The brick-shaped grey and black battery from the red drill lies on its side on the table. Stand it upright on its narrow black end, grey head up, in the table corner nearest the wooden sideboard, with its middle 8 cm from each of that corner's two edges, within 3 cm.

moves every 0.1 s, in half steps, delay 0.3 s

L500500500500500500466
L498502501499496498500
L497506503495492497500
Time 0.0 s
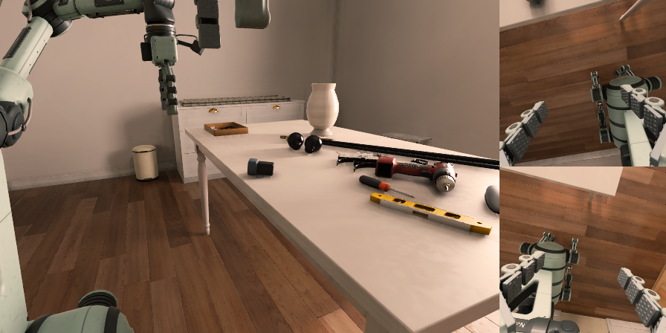C517 R494491322500600500537500407116e460453247 L451517421500600500536500407116e371457451

L495512507491484495500
L492516509487474490500
L491518510484470487500
L489520512483470488500
L489520512480470488500
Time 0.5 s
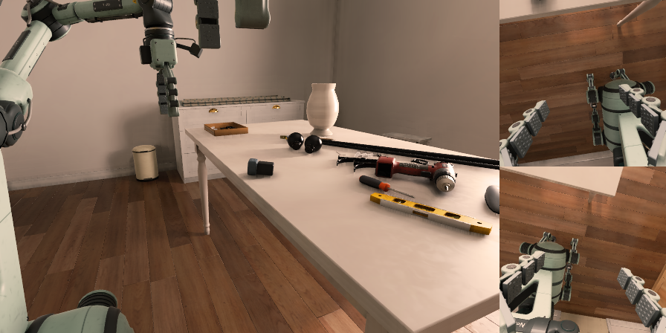C517 R494491322500600500537500407116e460453247 L450519422505600494548492413102e366461454

L491520510480470488500
L489520512480470488500
L490520513481472490500
L490520513478472489500
L490522513478472489500
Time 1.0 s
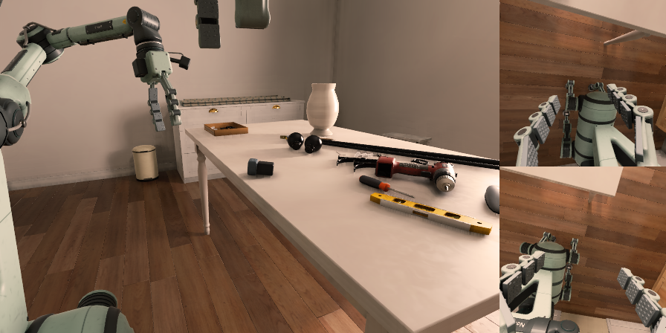C517 R494491322500600500537500407116e460453247 L447524425519596480567473431082e356473460

L490522513477472491500
L490520513477472491500
L493520514477474491500
L493522514476474494500
L493522516476474494500e512642483
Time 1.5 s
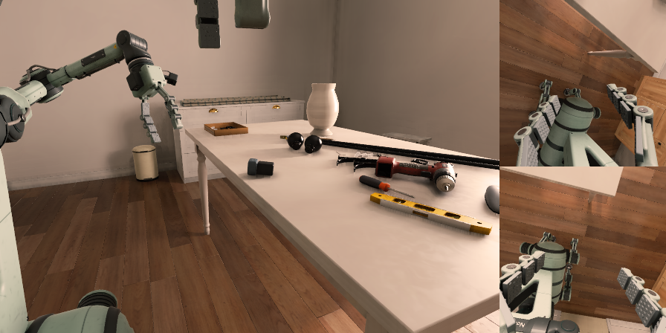C517 R494491322500600500537500407116e460453247 L444530429538586467579451462082e344509468

L493522516475474495500
L494522515474474493500
L496522517475474495500
L500520518473474496500
L501520520473474496500
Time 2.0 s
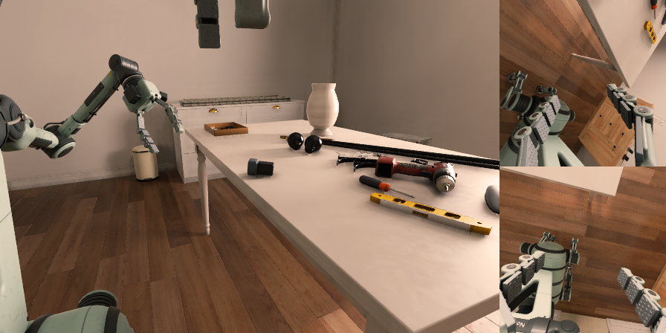C517 R494491322500600500537500407116e460453247 L443535433552575459580441492082e347542465

L504520520475476498500
L507518520473476499500
L511518522472474500500
L512518524473474502500
L516518526474474503500
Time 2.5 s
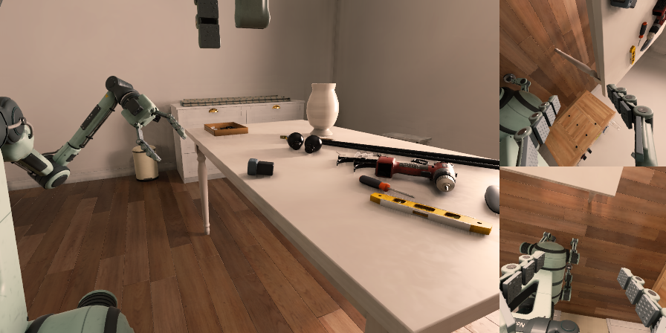C517 R494491322500600500537500407116e460453247 L443541439566560455575441530082e344565452

L522516526474474506500
L527516527475474508500
L531514528476472509500
L537512532476472512500
L541512531477472514500
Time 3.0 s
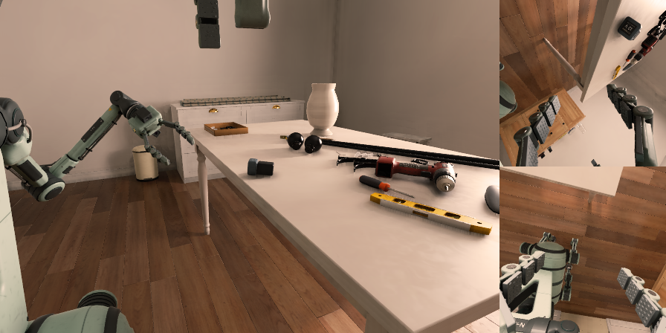C517 R494491322500600500536500407116e460453247 L448546445574553458566454559082e343570448

L547510531482472515500
L552508532484472518500
L558506532485472520500
L561506533487472522500
L562504531489472522500
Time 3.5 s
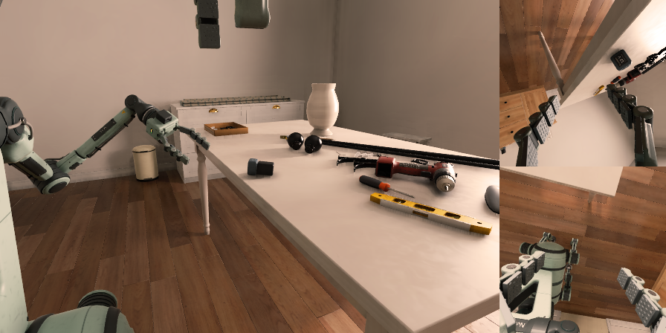C517 R494491322500600500537500407116e460453247 L461549454576556468551479584082e347564454

L561502530494472521500
L561502530495472519500e567462530
L561502530497474521500e589492517
L558502522498478520500
L541500512500484513500
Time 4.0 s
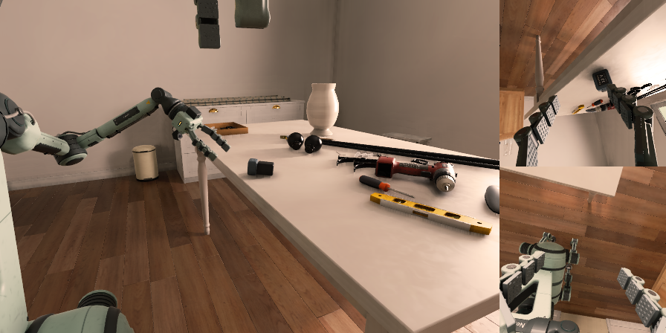C517 R494491322500600500536500407116e460453247 L478551462570569481530496595082e360547466

L524500506501490507500
L510500502
hold
hold
hold
